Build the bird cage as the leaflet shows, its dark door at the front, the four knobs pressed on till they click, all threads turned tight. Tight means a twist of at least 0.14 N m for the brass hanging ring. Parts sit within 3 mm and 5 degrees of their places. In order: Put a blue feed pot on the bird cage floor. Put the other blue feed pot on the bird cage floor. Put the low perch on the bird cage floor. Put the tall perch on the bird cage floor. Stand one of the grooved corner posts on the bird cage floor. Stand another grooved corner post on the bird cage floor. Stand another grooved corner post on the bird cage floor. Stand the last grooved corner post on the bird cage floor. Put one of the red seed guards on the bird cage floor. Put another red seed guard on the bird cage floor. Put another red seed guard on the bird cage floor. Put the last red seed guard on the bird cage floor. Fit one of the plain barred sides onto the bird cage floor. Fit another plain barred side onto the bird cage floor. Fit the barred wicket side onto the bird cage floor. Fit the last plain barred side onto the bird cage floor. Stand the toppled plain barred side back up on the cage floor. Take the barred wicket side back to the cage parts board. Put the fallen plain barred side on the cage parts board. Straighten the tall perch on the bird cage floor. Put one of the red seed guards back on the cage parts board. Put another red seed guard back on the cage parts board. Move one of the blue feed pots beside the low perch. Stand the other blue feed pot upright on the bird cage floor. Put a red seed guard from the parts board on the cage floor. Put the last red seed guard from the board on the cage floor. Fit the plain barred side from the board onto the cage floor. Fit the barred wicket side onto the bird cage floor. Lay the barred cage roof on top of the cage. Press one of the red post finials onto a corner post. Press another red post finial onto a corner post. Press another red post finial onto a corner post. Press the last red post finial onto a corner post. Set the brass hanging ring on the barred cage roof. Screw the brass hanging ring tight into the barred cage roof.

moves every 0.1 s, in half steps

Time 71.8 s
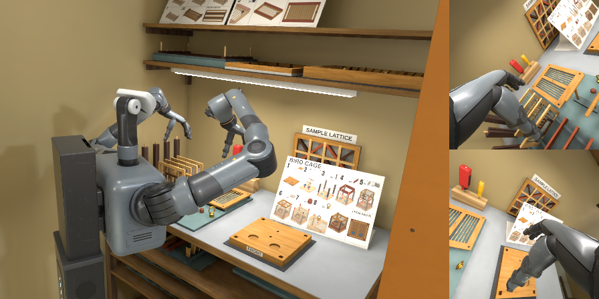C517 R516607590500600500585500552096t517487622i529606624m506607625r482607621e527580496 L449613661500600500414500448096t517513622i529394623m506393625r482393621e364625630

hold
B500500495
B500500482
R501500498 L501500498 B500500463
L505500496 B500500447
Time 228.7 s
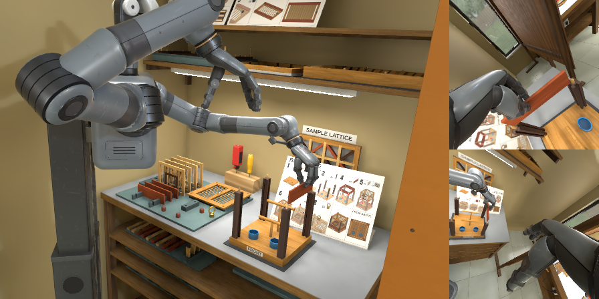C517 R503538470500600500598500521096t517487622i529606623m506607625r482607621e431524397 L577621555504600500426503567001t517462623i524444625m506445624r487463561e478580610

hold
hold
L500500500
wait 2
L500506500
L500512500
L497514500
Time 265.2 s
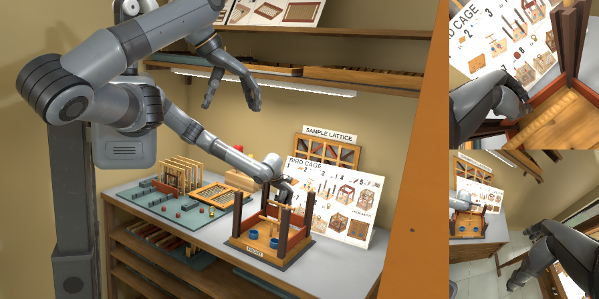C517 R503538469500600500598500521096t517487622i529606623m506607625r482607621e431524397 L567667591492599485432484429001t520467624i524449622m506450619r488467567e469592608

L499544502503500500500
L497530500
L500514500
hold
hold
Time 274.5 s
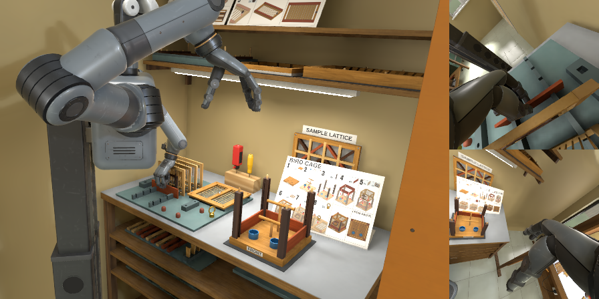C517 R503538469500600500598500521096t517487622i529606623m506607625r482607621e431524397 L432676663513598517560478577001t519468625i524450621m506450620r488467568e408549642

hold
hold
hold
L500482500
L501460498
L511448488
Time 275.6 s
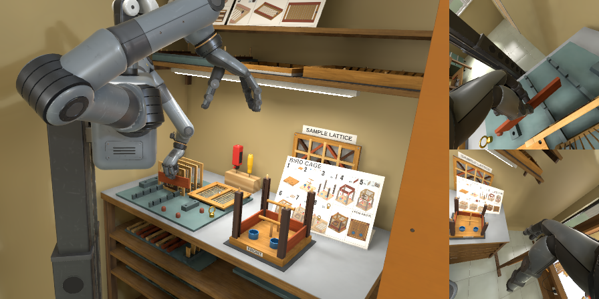C517 R503538469500600500598500521096t517487622i529606623m506607625r482607621e431524397 L447657648514597518561477576001t520468625i524450621m506452620r488467568e411531640

L566466427499502502500
L565466426
L566466427
L568464426
L568464426
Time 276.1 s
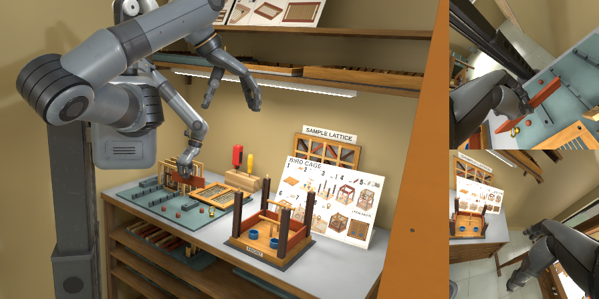C517 R503538470500600500598500521096t517487622i529606623m506607625r482607621e431524397 L465647628513598518562478576001t520468625i524450621m506452620r488467568e413534641

L566466427
L567464430498502499500
L567464430
L568464428
L566464427
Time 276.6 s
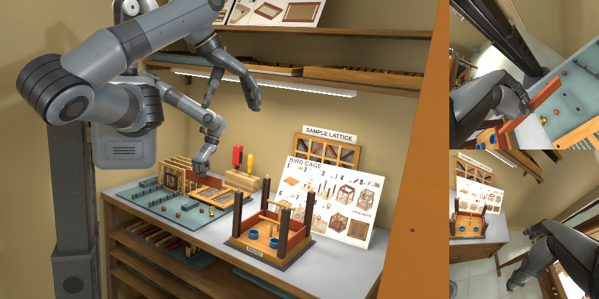C517 R503538470500600500598500521096t517487622i529606623m506607625r482607621e431524397 L484637608514598517562478575001t521469625i524450621m506452619r488467568e418550643

L566464427
L569464427
L568466426e575554486
L568466426e582544481
L566466427
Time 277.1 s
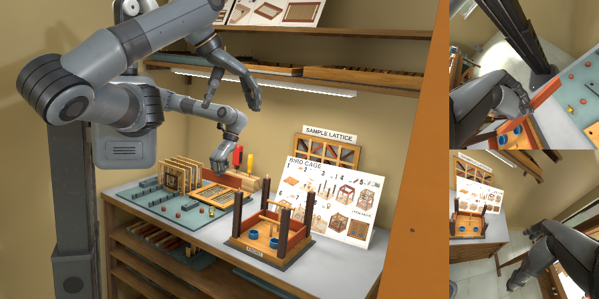C517 R503538470500600500598500521096t517487622i529606623m506607625r482607621e431524397 L503627587514598517562478575001t521469625i524450621m506452619r488467568e437566640

L565466426
L564468423
L566468424501502498500
L564468423
L564470421
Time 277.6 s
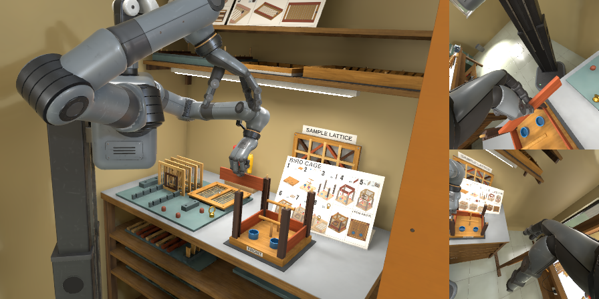C517 R503538470500600500598500521096t517487622i529606623m506607625r482607621e431524397 L521618566514597518563478574001t521469625i524450621m506452619r488467568e461573629

L564472421
L563476422
L558488429
L549502437
L530518460
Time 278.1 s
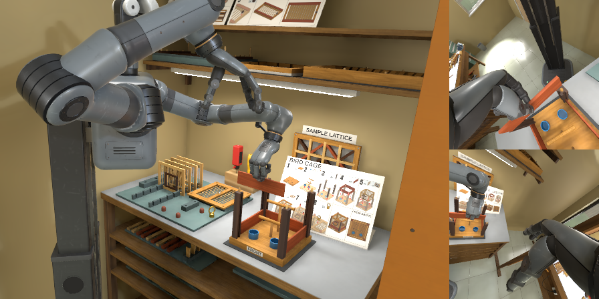C517 R503538469500600500598500521096t517487622i529606623m506607625r482607621e431524397 L537616546514597518563477574001t521469625i524450621m506452619r488467568e481573611

L512526484
L501520498
hold
hold
L500498500498500499500
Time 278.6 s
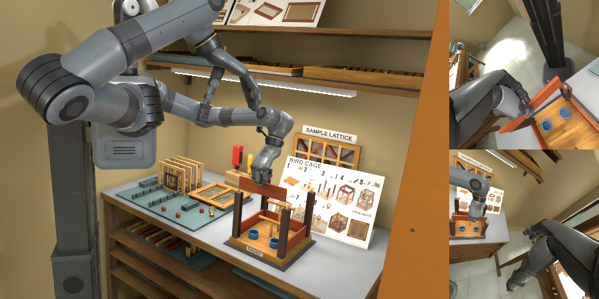C517 R503538470500600500598500521096t517487622i529606623m506607625r482607621e431524397 L537619546514597517563477574001t521469625i524450621m506452619r488467568e482574609

hold
hold
hold
hold
hold
L500504500499504502500
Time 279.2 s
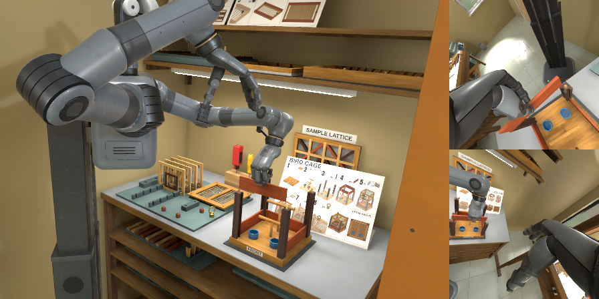C517 R503538470500600500598500521096t517487622i529606623m506607625r482607621e431524397 L537619546515597517563478575001t521469625i524450621m506452619r488467568e481574609

L500506500497508500500
L500506500497510500500
L500506500496510502500
L500506500496510502500
L499504502497508500500
